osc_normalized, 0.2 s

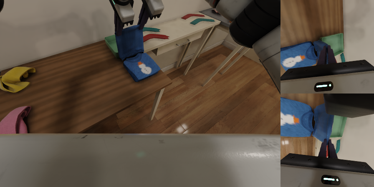R 715 -1 186, 46 27 -85, 72 44 53, 7. L 647 111 187, 45 28 -85, 73 44 53, 7. Base. Head 0 58. Camera 139 0 423, 53 0 -85, 0 -100 0

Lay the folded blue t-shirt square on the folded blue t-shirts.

[-0.069, -0.047, -0.016, 0.000, 0.000, 0.000, 0.90, -0.073, -0.041, -0.013, 0.000, 0.000, 0.000, 0.92, 0.000, 0.000, 0.000, 0.000, 0.000]
